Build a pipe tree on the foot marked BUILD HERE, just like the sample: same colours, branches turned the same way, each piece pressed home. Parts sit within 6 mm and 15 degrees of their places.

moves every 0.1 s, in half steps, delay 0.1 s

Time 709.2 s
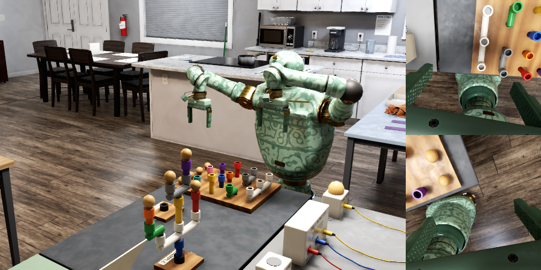C518 R496647753500600499425500566110e490596825 L571626666500600499425501567110e641585655

hold
R502492502 L502492502e504486506
R502478502e496500502 L502478502e507464514
R504460502e496492500 L504460504498500502500e509444523
R502450504498500502500e498482500 L504446504e508436527
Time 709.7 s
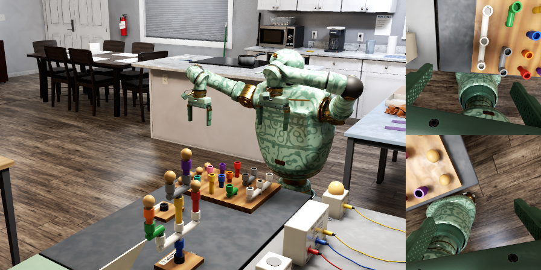C518 R496643753500600499425500566110e489596825 L571623666500600499425501566110e642581657

R502444502e502472500 L502444502e504436526
R500450500500500500500e502468498 L500450500e503444520
R500456500e504464496 L500456500e501450518
R500464500e504468498 L500462498e499456514
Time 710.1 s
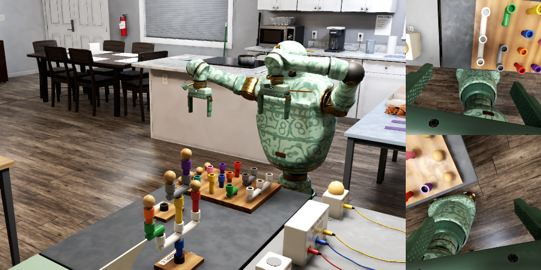C518 R496633753499600499425500566110e490591825 L572612666499600499425501567110e643568662

R500470500e502474498 L500470500e499460510
R500480498e500482496 L498482500502500500500e498468506
Re498496496 L498494498
R500500500
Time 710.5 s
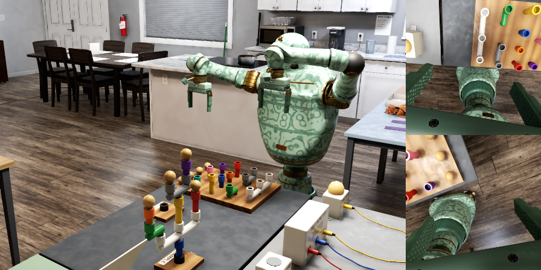C518 R496627753499600499425500566110e490585825 L571606666500600499425500567110e643560664

hold
R500498500500500500500
hold
B500498500
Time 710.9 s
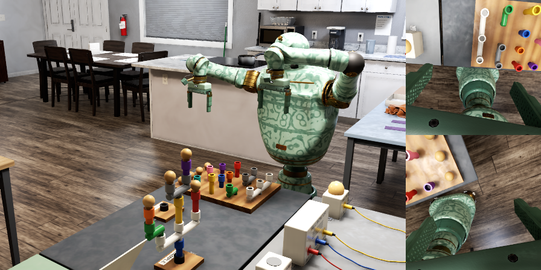C518 R496628753499600499425500566110e490585824 L571607666500600500425500567110e643560664

R500498500 B501493500
B503484500
B505474500
L496498506498500498500 B507465500
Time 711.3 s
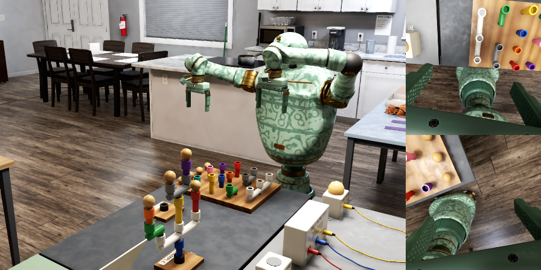C518 R493627755499600499425500566110e487585826 L568607667499600500425500567110e640560666

B508458500
B510451500
B511445500
B512440500
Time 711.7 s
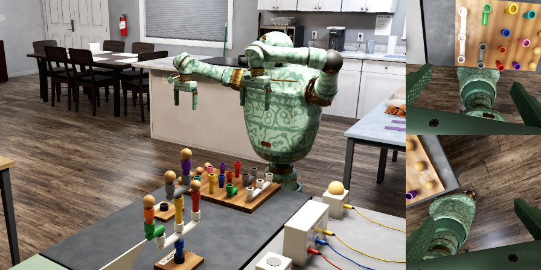C518 R476627764499600499425500566110e472585835 L552607677500600499425501567110e625559675

B512436499
B512434499
B512434500
B512435500
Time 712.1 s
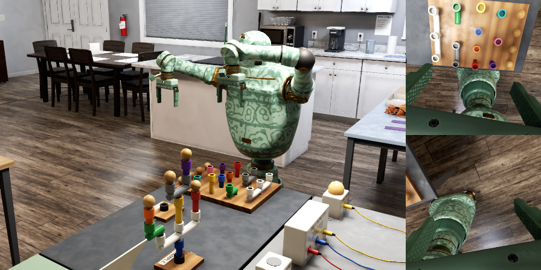C518 R453627779499600499425500566110e449585849 L527607692500600499425501567110e602559688

B512437500
B512441500
B511445500
B509451500
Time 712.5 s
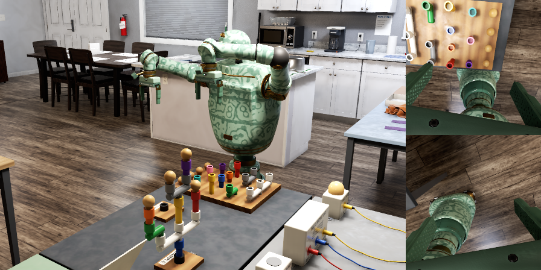C518 R430627792500600499425500566110e426585862 L505607705500600499425501567110e579559702

B508458500
B507467500
B505475500
B503484500
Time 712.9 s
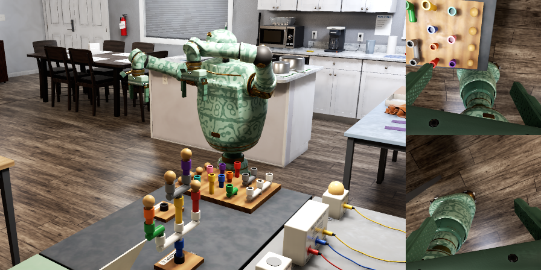C518 R415628801500600499425501566110e410585872 L490606714501600499425501567110e563559711

B501492501
B502493509
L504500498 B504484525
B507473542
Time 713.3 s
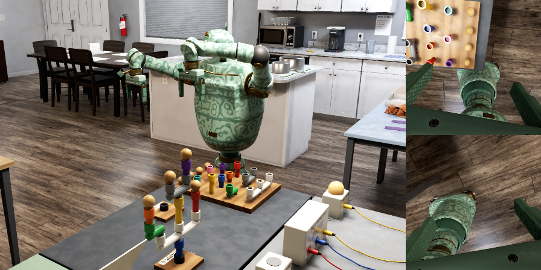C518 R413627801499600499424500565110e406585873 L489606715500600499424501565110e559559714

B510463556
L496498504500500500500 B513457565
B513455569
B512458566
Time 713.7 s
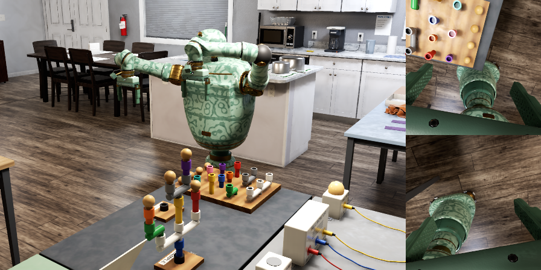C518 R404627787500600499414500551110e388585859 L494606715500600499415501552110e564560725

B511463557
B508472543
B505483526
B502492513
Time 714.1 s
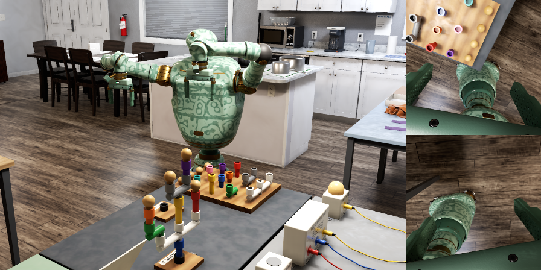C518 R398628773500600499407500537110e370585840 L498607715501600499408501538110e566560737

B503491514
B506481529
B511469547
B514461560
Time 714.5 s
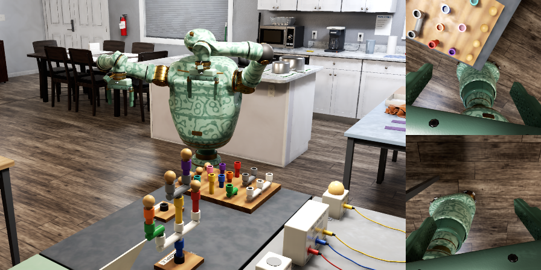C518 R398627767500600499405500531110e365585832 L501606715500600499405500532110e567560741

B516457567
B516456568
B515459564
B512465553
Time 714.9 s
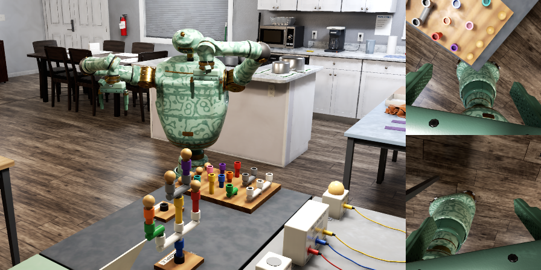C518 R395627747500600499401500513110e351585806 L506607716501600499401501514110e566560753

B509475539
B504486521
B502493512
B504489518
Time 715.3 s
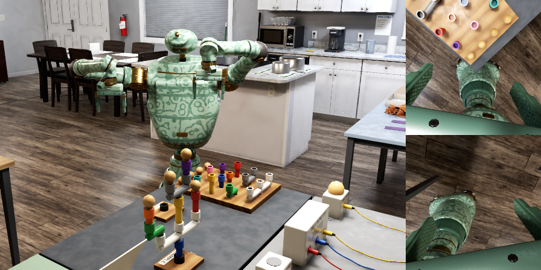C518 R395628736500600499400500503110e345585788 L508607717501600500400501504110e564560761

B510479534
B514468551
B518461562
B519457568
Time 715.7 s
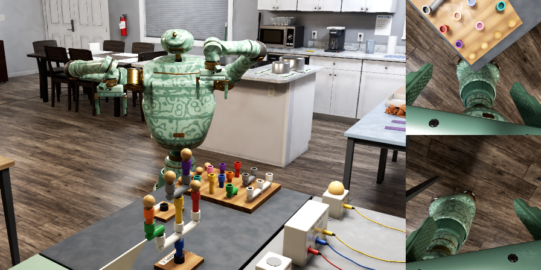C518 R397627724500600499400500492110e342585773 L512607717501600500400501493110e563560767

B519458567
B517463561
B514470549
B509479534
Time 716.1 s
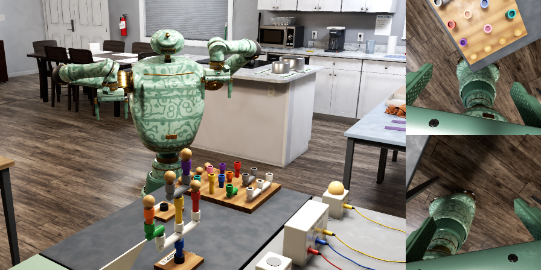C518 R403628704501600499404500473110e340585742 L517607719501600500403501474110e558560777

B504489516
B503493512
B507487522
B512476540
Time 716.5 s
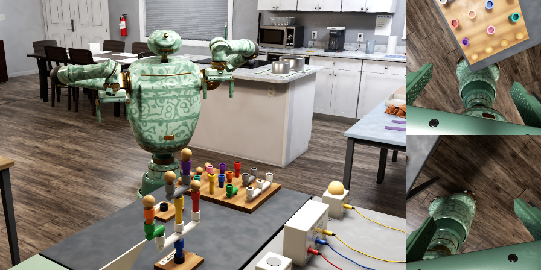C518 R406627699501600499405500468110e340585730 L519606720501600500405501469110e556560781

B517467554
B521461564
B522459568
B521461566
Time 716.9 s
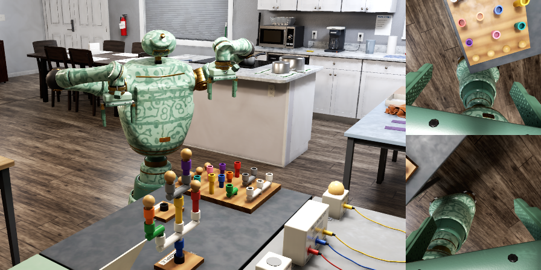C518 R415627682501600499412500453110e345585706 L523607721501600500411501454110e551560787

B519465558
B515472546
B509482530
B504492513
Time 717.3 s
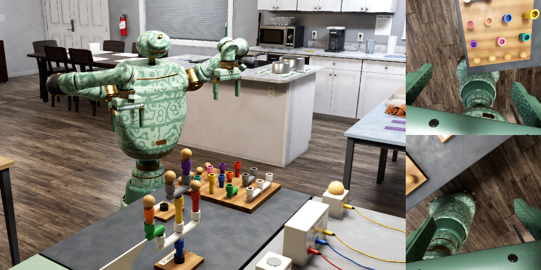C518 R427628668501600500420500440110e355585678 L528607723501600500420501441110e544560793

B502496502
B504493499
B507486499
B510479499
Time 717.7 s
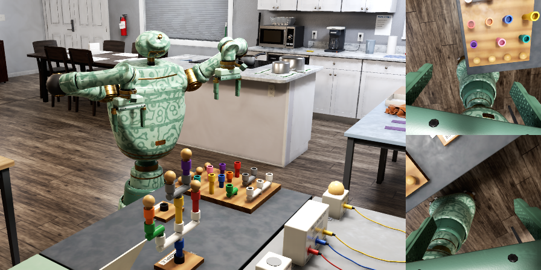C518 R428627666501600499421500439110e356585674 L528606723501600500420500440110e543560793

B513474500
B516470500
B518465500
B520461500
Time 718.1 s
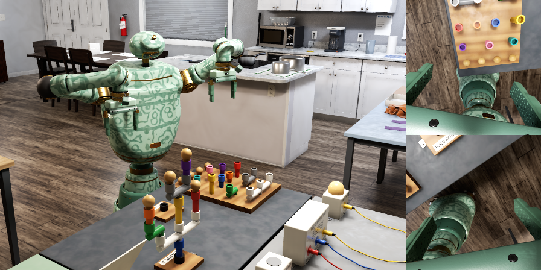C518 R422627654501600499421500439110e351585663 L522607711501600500420501440110e538560782

B522458500
B523455500
B524453500
B525452500
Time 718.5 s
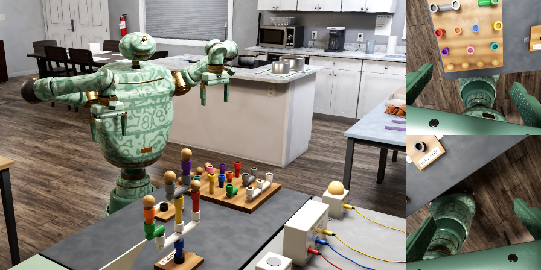C518 R413627636501600499421500439110e343585646 L513607692501600500420501440110e530560765

B525451500
B525450500
B525451500
B524453500
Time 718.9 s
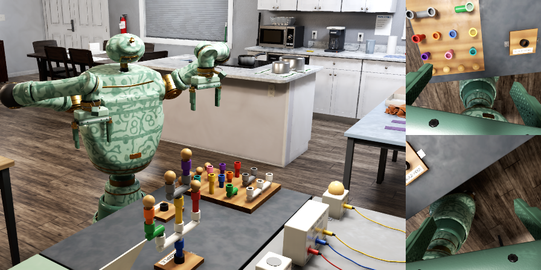C518 R403627615501600499421500439110e333585625 L503607671501600500420501440110e520560744

B523455500
B521458500
B520462500
B518465500
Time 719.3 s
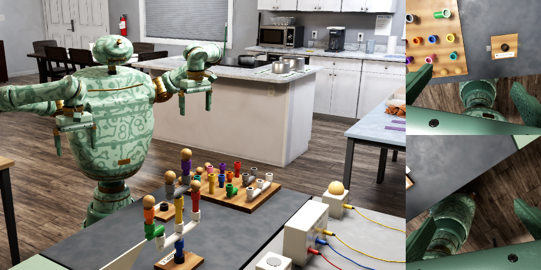C518 R394627596501600499421500439110e324585606 L494607653501600500420501440110e510560725

B516469500
B513475500
B510480500
B507486500
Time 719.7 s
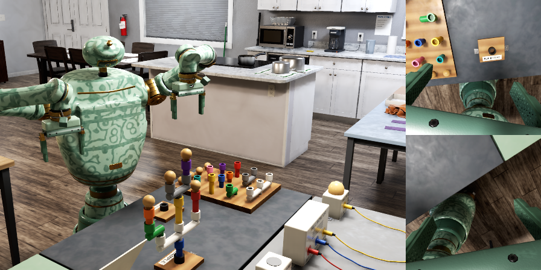C518 R388628583501600499421501439110e317585592 L488607640501600500420501440110e504560711

B504491500
hold
hold
hold
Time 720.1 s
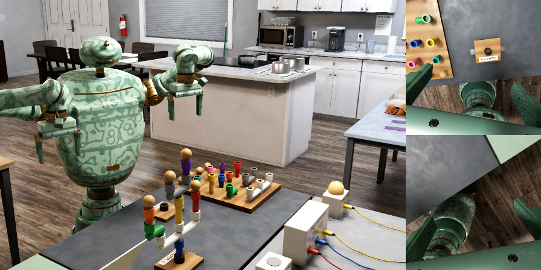C518 R386627580501600499421500439110e315585588 L487607637501600500420501440110e502560707

hold
hold
R499480518492498493500
R501458540485494487500
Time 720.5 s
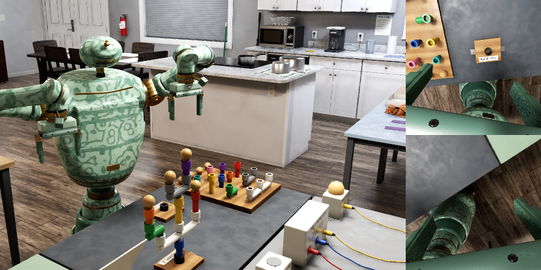C518 R387627581501600499421500439110e315585588 L487607637501600500420501440110e502560707

R502438558479490481500
R502428568477488476500
R501424572477488476500
R501424572475490476500
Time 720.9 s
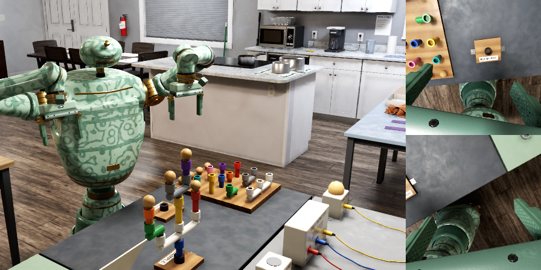C518 R387612595519597482426502432110e309582592 L487607637501600500420501440110e502560707

R503422574475490476500
R503420574476488474500
R503420574476488474500
R501424572477488476500
